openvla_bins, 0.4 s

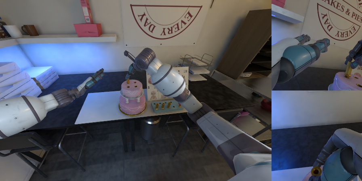R -57 -110 688, -53 59 61, 24 -58 78, 8, tips 22 37 153, 24 74 155, 9 56 79. L -226 -29 657, 81 19 55, 8 90 -43, 58, tips 88 -109 107, 46 -181 114, 8 -193 122. Base. Head -18 37. Camera 1473, 0 -79 -61

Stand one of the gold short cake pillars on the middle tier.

128 132 130 128 128 128 0 128 128 128 128 128 128 128 128 128 128 128 128 128 128 128 123 128 128 128 128 128 128 128 128 128 128 128 128 128 128
